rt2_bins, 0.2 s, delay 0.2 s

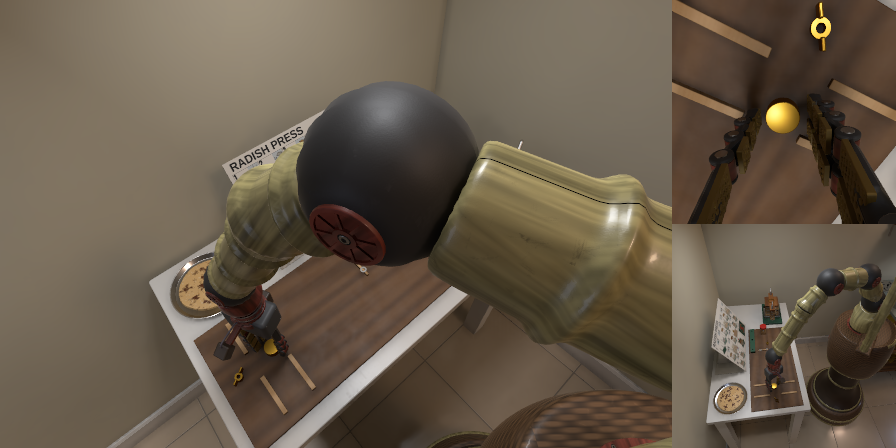R 340 539 35, 0 0 -100, 39 92 0, 47. Camera 47 335 801, 62 6 -78, -1 -100 -8

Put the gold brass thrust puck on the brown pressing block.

0 128 128 128 128 128 128 199
